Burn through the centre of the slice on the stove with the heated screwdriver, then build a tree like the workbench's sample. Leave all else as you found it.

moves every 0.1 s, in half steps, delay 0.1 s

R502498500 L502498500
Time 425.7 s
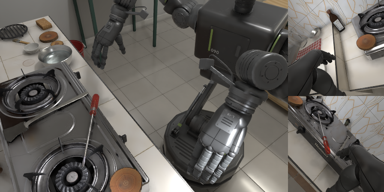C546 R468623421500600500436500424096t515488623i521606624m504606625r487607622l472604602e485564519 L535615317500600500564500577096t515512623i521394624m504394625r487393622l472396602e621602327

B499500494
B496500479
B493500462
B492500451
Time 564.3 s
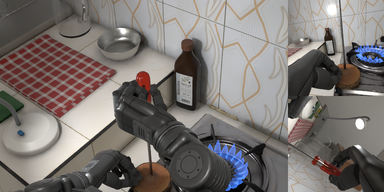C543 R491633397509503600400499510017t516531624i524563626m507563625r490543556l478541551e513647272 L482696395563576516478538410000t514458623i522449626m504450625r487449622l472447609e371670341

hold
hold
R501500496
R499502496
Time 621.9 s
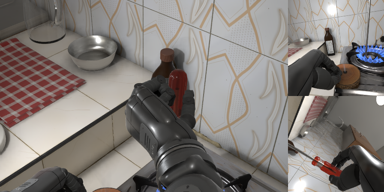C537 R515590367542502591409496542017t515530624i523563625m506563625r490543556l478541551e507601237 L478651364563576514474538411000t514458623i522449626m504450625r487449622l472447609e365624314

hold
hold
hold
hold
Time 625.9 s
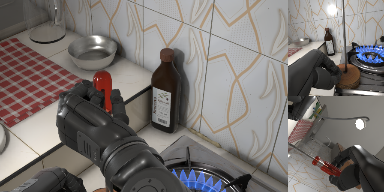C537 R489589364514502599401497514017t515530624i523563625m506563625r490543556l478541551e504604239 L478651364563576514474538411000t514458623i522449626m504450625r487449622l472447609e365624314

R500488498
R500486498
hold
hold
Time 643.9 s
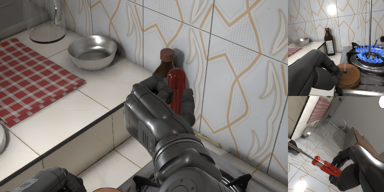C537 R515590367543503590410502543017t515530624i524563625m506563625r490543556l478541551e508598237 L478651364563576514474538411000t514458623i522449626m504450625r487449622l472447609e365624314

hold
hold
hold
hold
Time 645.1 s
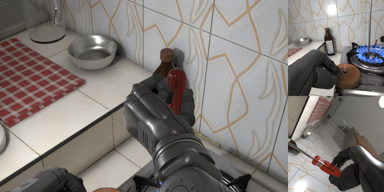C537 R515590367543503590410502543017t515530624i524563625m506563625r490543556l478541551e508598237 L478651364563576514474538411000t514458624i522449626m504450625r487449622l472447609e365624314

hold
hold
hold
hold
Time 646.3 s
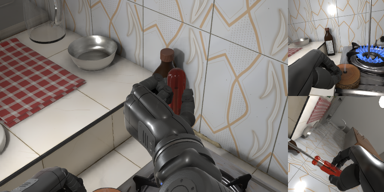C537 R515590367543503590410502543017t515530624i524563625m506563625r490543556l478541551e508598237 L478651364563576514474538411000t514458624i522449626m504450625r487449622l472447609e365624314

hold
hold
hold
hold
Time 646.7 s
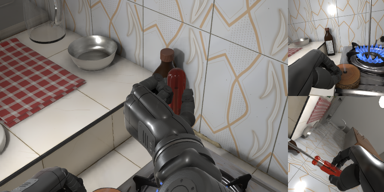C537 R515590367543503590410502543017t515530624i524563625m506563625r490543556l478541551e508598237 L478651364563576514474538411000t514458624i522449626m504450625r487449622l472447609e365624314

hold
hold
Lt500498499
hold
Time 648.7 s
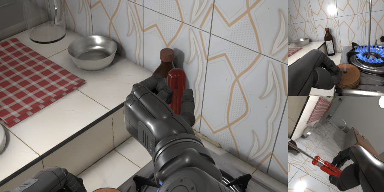C537 R515590367543503590410502543017t515530624i524563625m506563625r490543556l478541551e508598237 L478651364563576514474538411000t514458624i522449626m504450625r487449622l472447609e365624314

hold
hold
hold
hold
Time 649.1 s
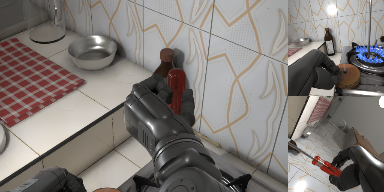C537 R515590367543503590410502543017t515530624i524563625m506563625r490543556l478541551e508598237 L478651364563576514474538411000t514458623i522449626m504450625r487449622l472447609e365624314

hold
hold
hold
hold
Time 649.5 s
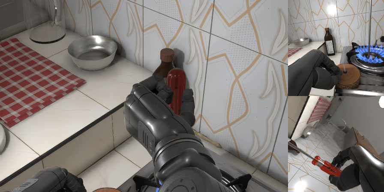C537 R515590367543503590410502543017t515530624i524563625m506563625r490543556l478541551e508598237 L478651364563576514474538411000t514458623i522449626m504450625r487449622l472447609e365624314

hold
hold
hold
hold
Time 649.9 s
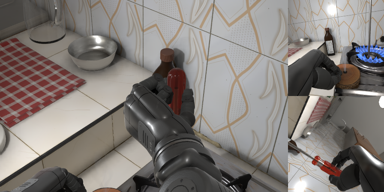C537 R515590367543503590410502543017t515530624i524563625m506563625r490543556l478541551e508598237 L478651364563576514474538411000t514458623i522449626m504450625r487449622l472447609e365624314

hold
hold
hold
hold
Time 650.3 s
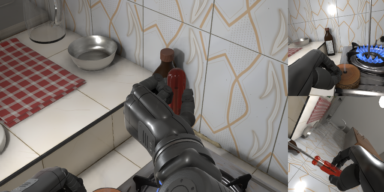C537 R515590367543503590410502543017t515530624i524563625m506563625r490543556l478541551e508598237 L478651364563576514474538411000t514458623i522449626m504450625r487449622l472447609e365624314

hold
Lt500498499
hold
hold
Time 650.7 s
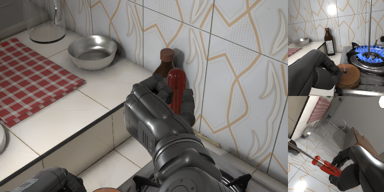C537 R515590367543503590410502543017t515530624i524563625m506563625r490543556l478541551e508598237 L478651364563576514474538411000t514458623i522449626m504450625r487449622l472447609e365624314

hold
hold
hold
hold
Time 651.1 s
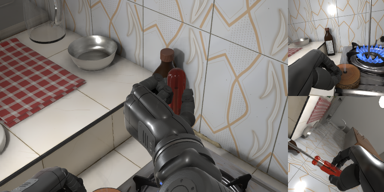C537 R515590367543503590410502543017t515530624i524563625m506563625r490543556l478541551e508598237 L478651364563576514474538411000t514458623i522449626m504450625r487449622l472447609e365624314

hold
hold
hold
hold
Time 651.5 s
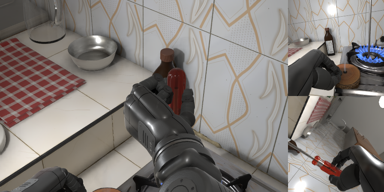C537 R515590367543503590410502543017t515530624i524563625m506563625r490543556l478541551e508598237 L478651364563576514474538411000t514458623i522449626m504450625r487449622l472447609e365624314

hold
hold
Lt501497500
hold
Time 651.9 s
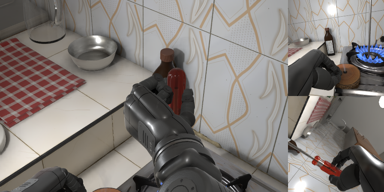C537 R515590367543503590410502543017t515530624i524563625m506563625r490543556l478541551e508598237 L478651364563576514474538411000t514458623i522449626m504450625r487449622l472447609e365624314

hold
Lt501497499
hold
hold
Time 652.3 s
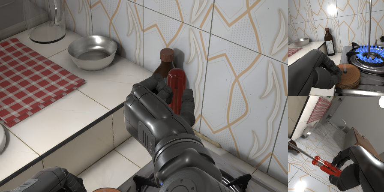C537 R515590367543503590410502543017t515530624i524563625m506563625r490543556l478541551e508598237 L478651364563576514474538411000t514458624i522449626m504450625r487449622l472447609e365624314

hold
hold
hold
hold
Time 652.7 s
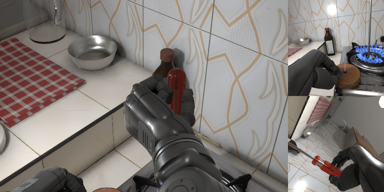C537 R515590367543503590410502543017t515530624i524563625m506563625r490543556l478541551e508598237 L478651364563576514474538411000t514458624i522449626m504450625r487449622l472447609e365624314

hold
hold
hold
Rt503524491m499486493
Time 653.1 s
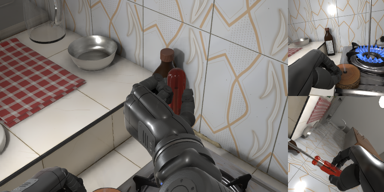C537 R515590367543503590410502543017t515530624i524563625m506563625r490543556l478541551e508598237 L478651364563576514474538411000t514458624i522449626m504450625r487449622l472447609e365624314

hold
hold
hold
hold
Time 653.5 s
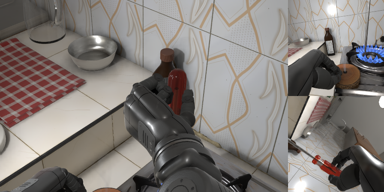C537 R515590367543503590410502543017t516530624i524563625m505562625r490543556l478541551e508598237 L478651364563576514474538411000t514458624i522449626m504450625r487449622l472447609e365624314

hold
Rt501524491m500488494
Lt500498499
hold
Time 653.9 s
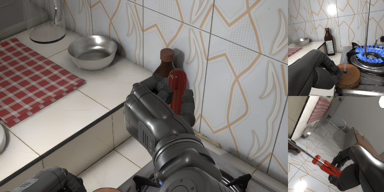C537 R515590367543503590410502543017t516530624i524563625m506562625r490543556l478541551e508598237 L478651364563576514474538411000t514458624i522449626m504450625r487449622l472447609e365624314

hold
hold
hold
hold
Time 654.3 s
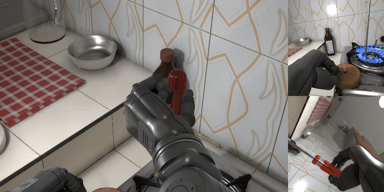C537 R515590367543503590410502543017t516530624i524563625m506562625r490543556l478541551e508598237 L478651364563576514474538411000t514458623i522449626m504450625r487449622l472447609e365624314

Rt500524491
hold
hold
Lt501497499
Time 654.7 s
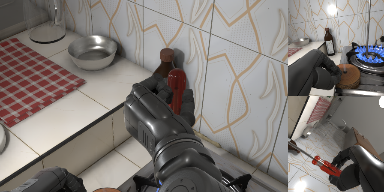C537 R515590367543503590410502543017t516530624i524563625m506562625r490543556l478541551e508598237 L478651364563576514474538411000t514458623i522449626m504450625r487449622l472447609e365624314

hold
hold
hold
hold
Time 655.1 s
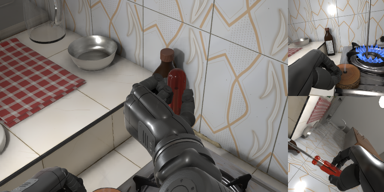C537 R515590367543503590410502543017t516530624i524563625m506562625r490543556l478541551e508598237 L478651364563576514474538411000t514458623i522449626m504450625r487449622l472447609e365624314

hold
hold
hold
hold
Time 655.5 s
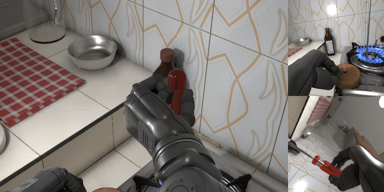C537 R515590367543503590410502543017t516530624i524563625m506562625r490543556l478541551e508598237 L478651364563576514474538411000t514458623i522449626m504450625r487449622l472447609e365624314

hold
hold
hold
hold
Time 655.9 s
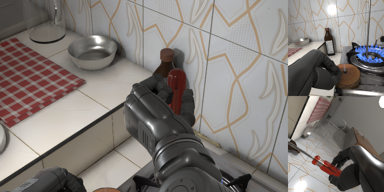C537 R515590367543503590410502543017t516530624i524563625m506562625r490543556l478541551e508598237 L478651364563576514474538411000t514458623i522449626m504450625r487449622l472447609e365624314

hold
hold
hold
hold
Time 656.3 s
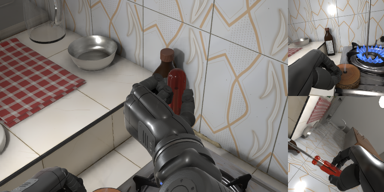C537 R515590367543503590410502543017t516530624i524563625m506562625r490543556l478541551e508598237 L478651364563576514474538411000t514458623i522449626m504450625r487449622l472447609e365624314

hold
hold
hold
hold
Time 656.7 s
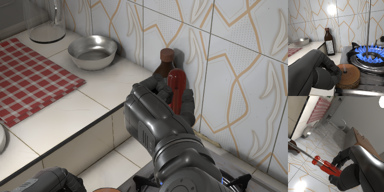C537 R515590367543503590410502543017t516530624i524563625m506562625r490543556l478541551e508598237 L478651364563576514474538411000t514458623i522449626m504450625r487449622l472447609e365624314

hold
hold
hold
Rt499524491m500488495
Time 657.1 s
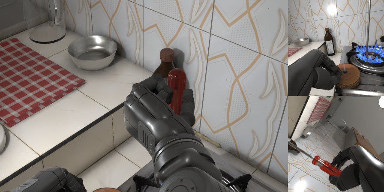C537 R515590367543503590410502543017t516530624i524563625m506562625r490543556l478541551e508598237 L478651364563576514474538411000t514458623i522449626m504450625r487449622l472447609e365624314

hold
hold
hold
hold
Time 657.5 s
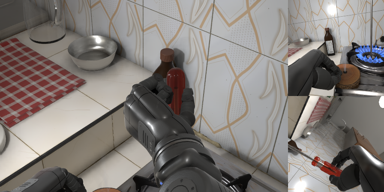C537 R515590367543503590410502543017t514531624i524563625m507563625r490543556l478541551e508598237 L478651364563576514474538411000t514458623i522449626m504450625r487449622l472447609e365624314

hold
Rt502524491
hold
hold
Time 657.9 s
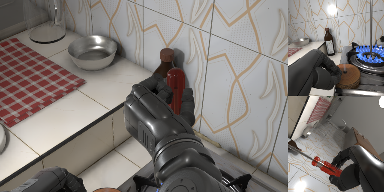C537 R515590367543503590410502543017t514531624i524563625m507563625r490543556l478541551e508598237 L478651364563576514474538411000t514458623i522449626m504450625r487449622l472447609e365624314

hold
hold
hold
hold
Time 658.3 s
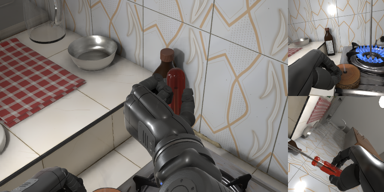C537 R515590367543503590410502543017t515531624i524563625m507563625r490543556l478541551e508598237 L478651364563576514474538411000t514458623i522449626m504450625r487449622l472447609e365624314

hold
hold
hold
hold
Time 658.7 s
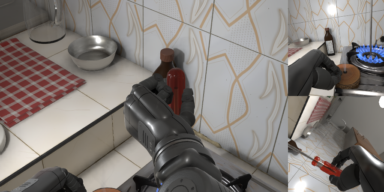C537 R515590367543503590410502543017t515531624i524563625m507563625r490543556l478541551e508598237 L478651364563576514474538411000t514458623i522449626m504450625r487449622l472447609e365624314

hold
hold
Rt503524491m499487494
hold
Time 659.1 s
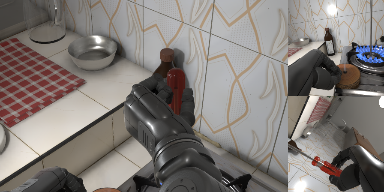C537 R515590367543503590410502543017t515531624i524563625m507563625r490543556l478541551e508598237 L478651364563576514474538411000t514458623i522449626m504450625r487449622l472447609e365624314

hold
hold
hold
hold
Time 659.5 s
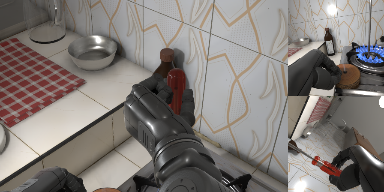C537 R515590367543503590410502543017t515530624i524563625m507563625r490543556l478541551e508598237 L478651364563576514474538411000t514458623i522449626m504450625r487449622l472447609e365624314

hold
hold
hold
hold
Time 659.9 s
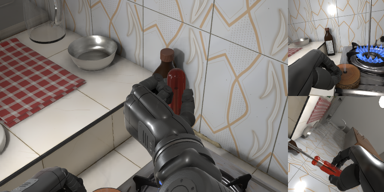C537 R515590367543503590410502543017t515530624i524563625m507563625r490543556l478541551e508598237 L478651364563576514474538411000t514458623i522449626m504450625r487449622l472447609e365624314

hold
hold
hold
hold
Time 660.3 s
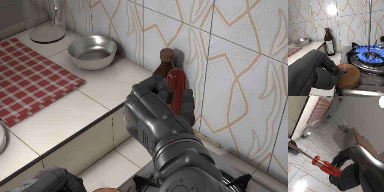C537 R515590367543503590410502543017t515530624i524563625m507563625r490543556l478541551e508598237 L478651364563576514474538411000t514458623i522449626m504450625r487449622l472447609e365624314

hold
hold
hold
hold
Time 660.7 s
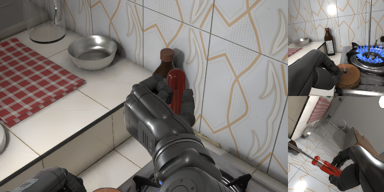C537 R515590367543503590410502543017t515530624i524563625m507563625r490543556l478541551e508598237 L478651364563576514474538411000t514458623i522449626m504450625r487449622l472447609e365624314

hold
hold
hold
hold
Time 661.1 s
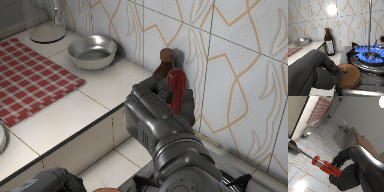C537 R515590367543503590410502543017t515530624i524563625m507563625r490543556l478541551e508598237 L478651364563576514474538411000t514458623i522449626m504450625r487449622l472447609e365624314

hold
hold
hold
hold
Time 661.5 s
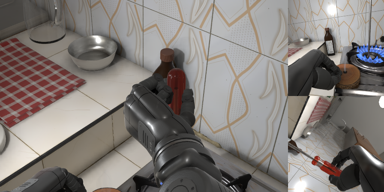C537 R515590367543503590410502543017t515530624i524563625m507563625r490543556l478541551e508598237 L478651364563576514474538411000t514458623i522449626m504450625r487449622l472447609e365624314

hold
hold
hold
hold
